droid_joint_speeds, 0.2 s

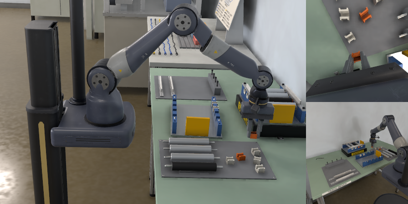R joints 11 55 62 0 63 84, 616 -112 54, 0 0 -100, -100 9 0, 22. Torso joints 523. Base. Camera 181 -1448 756, 4 92 -40, 100 -3 4

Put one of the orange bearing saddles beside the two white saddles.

[-0.16, -0.42, 0.26, 0.00, 0.16, 0.16, 1.00, 0.000, 0.000, 0.000, 0.00]
